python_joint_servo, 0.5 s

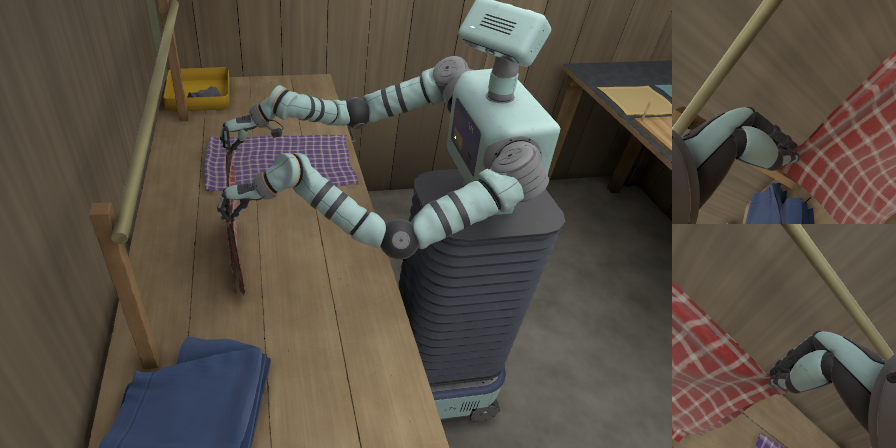R joints 61 23 -21 74 36 -79 54, 704 -158 1078, 35 1 -93, 93 -1 35, 0, tips 12 31 105, 18 39 105, 3 39 105. L joints 63 22 -24 72 35 -80 58, 702 130 1074, 35 -1 -94, -94 0 -35, 0, tips 13 -31 105, 18 -43 106, 4 -42 105. Torso joints 299. Base. Camera 618 1116 1893, -13 -74 -66, -99 15 4
right.servo_j([1.060, 0.409, -0.360, 1.284, 0.630, -1.381, 0.946])
right.gripper.move(0.000)
right.move_thumb(0.012, 0.031, 0.105)
right.move_index(0.018, 0.039, 0.105)
right.move_middle(0.003, 0.039, 0.105)
left.servo_j([1.092, 0.380, -0.420, 1.261, 0.619, -1.394, 1.010])
left.gripper.move(0.000)
left.move_thumb(0.013, -0.031, 0.105)
left.move_index(0.018, -0.043, 0.106)
left.move_middle(0.004, -0.042, 0.105)
torso.move(0.299)
base.move(0.000, 0.000, 0.000)

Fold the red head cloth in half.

right.servo_j([0.901, 0.438, -0.398, 1.499, 0.531, -1.369, 1.031])
right.move_thumb(0.019, 0.071, 0.081)
right.move_index(0.013, 0.015, 0.089)
right.move_middle(0.005, 0.026, 0.097)
left.servo_j([0.938, 0.411, -0.460, 1.473, 0.522, -1.394, 1.101])
left.move_thumb(0.019, -0.069, 0.081)
left.move_index(0.014, -0.015, 0.090)
left.move_middle(0.004, -0.029, 0.097)
